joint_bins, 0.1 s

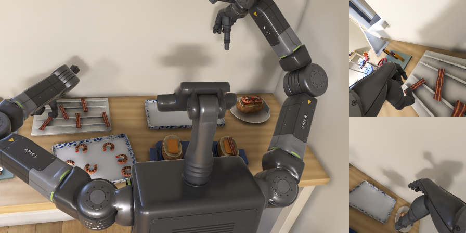R joints 133 31 -74 70 -98 103 -143, 560 -201 1227, 0 0 -100, 100 0 0, 96, tips 15 -12 123, 21 106 124, 4 106 125, -13 107 122, -28 104 102. L joints 116 55 -105 93 63 -96 101, 566 404 909, -1 0 -100, -42 -91 0, 13, tips 17 -27 107, 17 -67 107, 7 -43 74, -10 -41 66, -21 -39 59. Torso joints 186. Base. Camera -430 213 1732, 74 -22 -63, -19 -98 11

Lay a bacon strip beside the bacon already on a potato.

128 128 128 128 128 128 128 255 128 128 128 128 128 128 128 128 128 128 128 128 128 128 128 128 128 128 127 129 127 128 36 128 128 128 128 128 128 128 128 128 128 128 128 128 128 128 128 128 128 128
